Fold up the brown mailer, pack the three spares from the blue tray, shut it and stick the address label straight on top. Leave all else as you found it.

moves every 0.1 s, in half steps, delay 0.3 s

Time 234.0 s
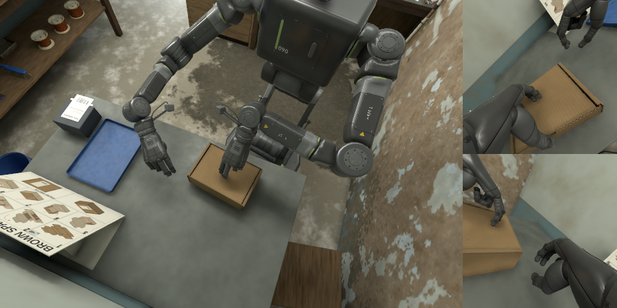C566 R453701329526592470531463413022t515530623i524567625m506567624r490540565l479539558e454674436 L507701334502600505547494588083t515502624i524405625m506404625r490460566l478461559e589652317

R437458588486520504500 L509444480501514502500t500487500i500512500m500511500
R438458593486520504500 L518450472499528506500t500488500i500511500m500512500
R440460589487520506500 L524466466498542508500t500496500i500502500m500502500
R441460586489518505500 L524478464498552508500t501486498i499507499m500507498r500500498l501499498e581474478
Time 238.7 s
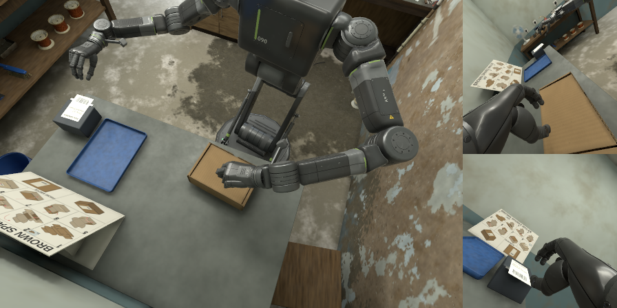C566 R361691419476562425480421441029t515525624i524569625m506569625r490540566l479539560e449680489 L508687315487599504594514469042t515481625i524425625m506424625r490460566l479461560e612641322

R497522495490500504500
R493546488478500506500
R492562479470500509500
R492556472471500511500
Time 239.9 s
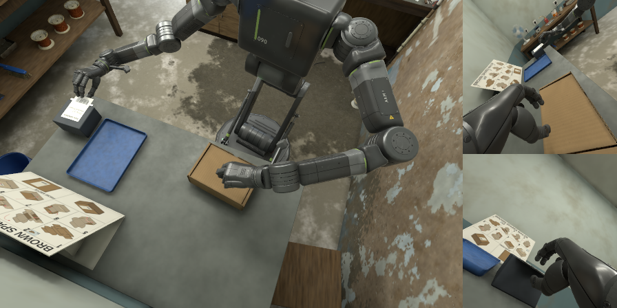C566 R357705407472542414487409460029t515525624i524569625m506569625r490540566l479539560e441680465 L509687315487599504594514469042t515481625i524425625m506424625r490460566l479461560e612641322

Rt500504500i500497500m500495500
hold
Rt500503500i500497500m500495500
Rt500503500i500497500m500495500
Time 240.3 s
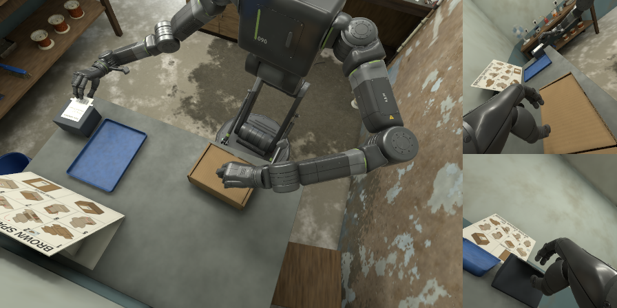C566 R357706406472542414487409460028t515526624i524569625m506568625r490540566l479539560e441679464 L509687315487599504594514469042t515481625i524425625m506424625r490460566l479461560e612641322

Ri500497500m500495500
Rt499503500i500497500m500495500
Rt499503500i500497500m500495500
Rt500503500i500497500m500495500
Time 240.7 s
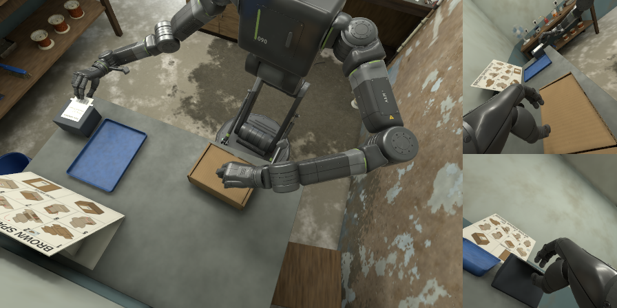C566 R357706406472542414487409460018t516530624i524565625m506561625r490540566l479539560e441679464 L509687315487599504594514469042t515481625i524425625m506424625r490460566l479461560e612641322

Rt500503500i500497500m500495500
Rt500503500i500497500m500495500
Rt500503501i500497501m500500499
Rt500503500i500496500m500501499
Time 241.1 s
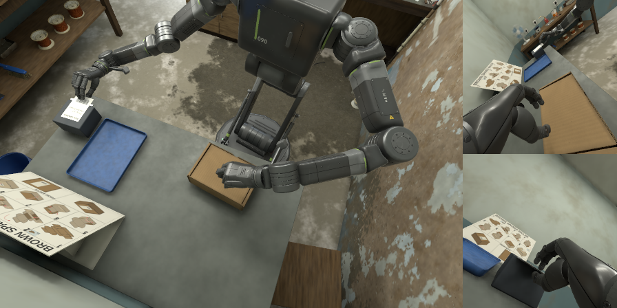C566 R357706406472542414487409460010t515533624i524561625m506555625r490540566l479539560e441679464 L509687315487599504594514469042t515481625i524425625m506424625r490460566l479461560e612641322

R503498501t500504500i500495500
Rt500505500i500494500
Ri500495500
Ri500499500
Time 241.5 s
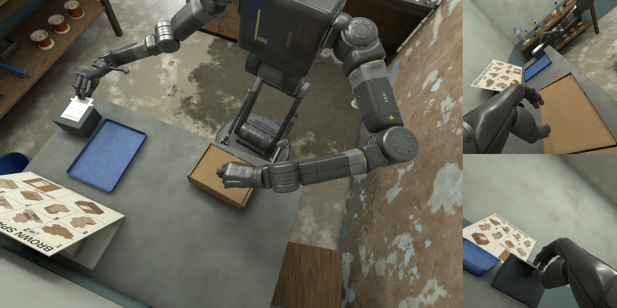C566 R357706406472542414487409460004t515537624i524557625m506555625r490540566l479539560e441679464 L509687315487599504594514469042t515481625i524425625m506424625r490460566l479461560e612641322

Rt500504498i499497498m500498499
Rt501509497i499495498m500496499r500500498l500500498
Rt501511495i498493497m500495498r500500497l501500497
Rt501510496
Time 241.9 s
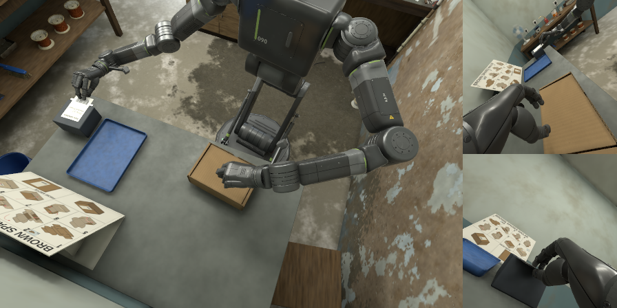C566 R357706406472542414487409460001t515539625i524554626m506555625r490540566l479539560e441680464 L509687315487599504594514469042t515481625i524425625m506424625r490460566l479461560e612641322

Rr500500497l501501497
R503490501r500500497
R503472501l500500498
R503448501r500500497l500500498
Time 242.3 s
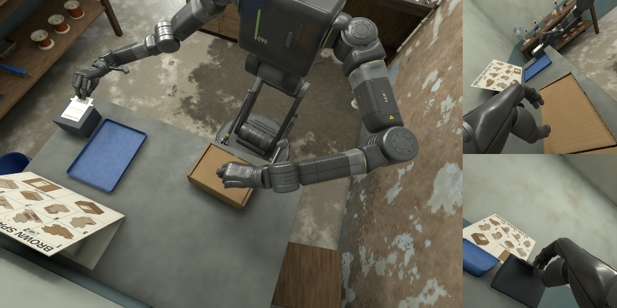C566 R357705406472542414487409460000t515541624i524554625m507554625r490540563l479539557e441680464 L509687315487599504594514469042t515481625i524425625m506424625r490460566l479461560e612641322

R503424501
R504408502r500501497l500501498e515508540
R504400502e506498541
R504420500e502496529
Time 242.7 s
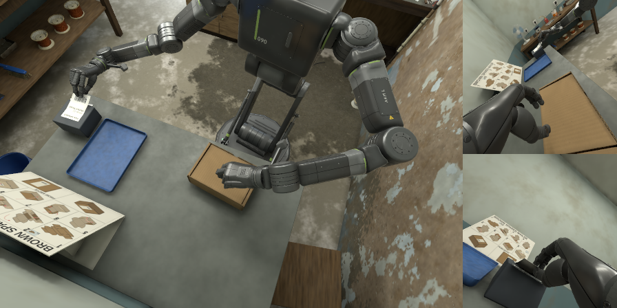C566 R357699405472543414486410460000t515542623i523553625m507553624r490540559l479540554e443682466 L508687315487599504594514469042t515481625i524425625m506424625r490460566l479461560e612641322

R503456498r500501499l500501498
R502488499
hold
Rm499496498r499501499
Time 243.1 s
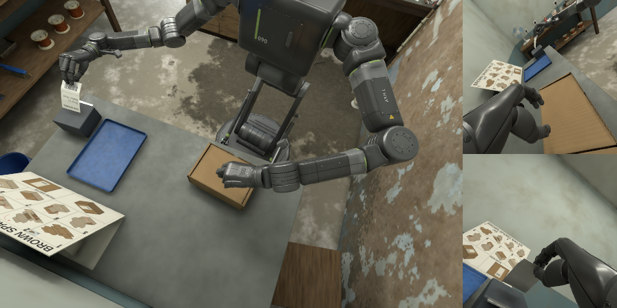C566 R357682406472543414487410460000t515542623i523553625m507553624r490541557l478541552e445682474 L509687315486599504594514469042t515481625i524425625m506424625r490460566l479461560e612640322

B500501500
B500510500
B500524500
B500537499
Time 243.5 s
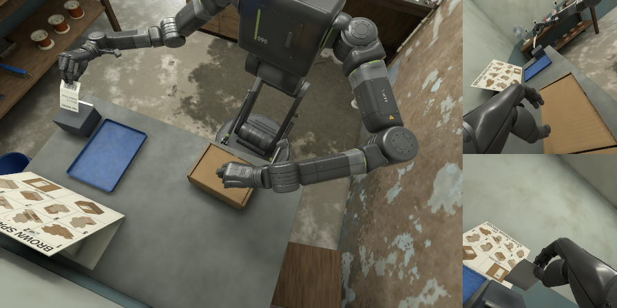C566 R357682406472542414487409460000t515542623i523553625m506553624r490542556l478542551e445682474 L509687315487599504594514469042t515481625i524425625m506424625r490460566l479461560e612641322

B501543499
B501537500
B500524500
hold
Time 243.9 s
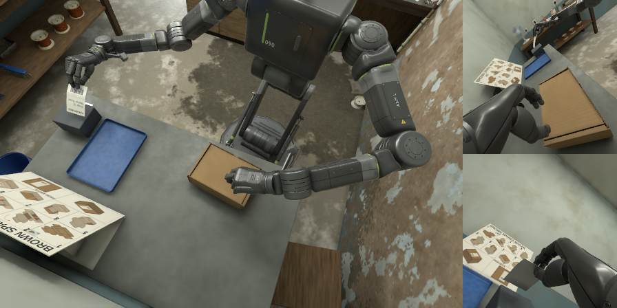C566 R367682400472542414487409460000t515542623i523553625m506553624r490542556l478542551e454683470 L518687309487599504594514469042t515481625i524425625m506424625r490460566l479461560e620641317

hold
hold
hold
hold
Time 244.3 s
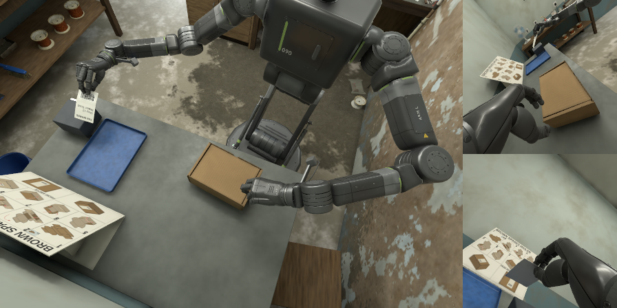C566 R375681394472542414487409460000t515542623i523553625m506553624r490542556l478542551e463682463 L527687303486599505594515469042t515481625i524425625m506424625r490460566l479461560e629641311

Rt501507498r500501500
hold
hold
hold
